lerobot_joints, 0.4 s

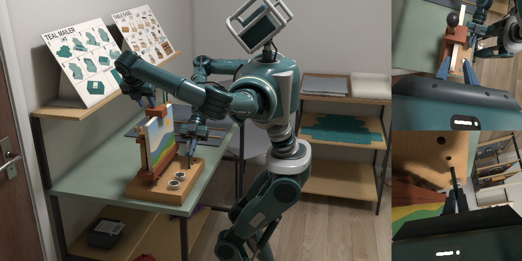R joints 91 5 -113 112 -140 22 -130, 290 202 111, -1 80 -60, -100 -1 -1, 8. L joints -16 108 34 92 -37 96 109, 381 358 366, 1 -58 -82, -100 0 -1, 32. Torso joints 372. Base. Camera -198 1585 835, 29 -87 -39, -95 -30 -3
{"right_j1.pos": 91.4, "right_j2.pos": 4.6, "right_j3.pos": -112.8, "right_j4.pos": 111.8, "right_j5.pos": -139.5, "right_j6.pos": 21.6, "right_j7.pos": -129.5, "right_grip.pos": 7, "left_j1.pos": -15.7, "left_j2.pos": 108.2, "left_j3.pos": 34.0, "left_j4.pos": 91.6, "left_j5.pos": -36.7, "left_j6.pos": 96.0, "left_j7.pos": 108.5, "left_grip.pos": 29, "t1.pos": 372.1, "forward.pos": 0.0, "left.pos": 0.0, "turn_left.pos": 0.0}

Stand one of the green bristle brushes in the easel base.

{"right_j1.pos": 90.6, "right_j2.pos": 4.7, "right_j3.pos": -112.9, "right_j4.pos": 111.6, "right_j5.pos": -140.2, "right_j6.pos": 21.6, "right_j7.pos": -129.7, "right_grip.pos": 22, "left_j1.pos": -15.8, "left_j2.pos": 108.3, "left_j3.pos": 34.0, "left_j4.pos": 91.5, "left_j5.pos": -36.6, "left_j6.pos": 96.0, "left_j7.pos": 108.5, "left_grip.pos": 29, "t1.pos": 372.0, "forward.pos": 0.0, "left.pos": -0.1, "turn_left.pos": 0.0}
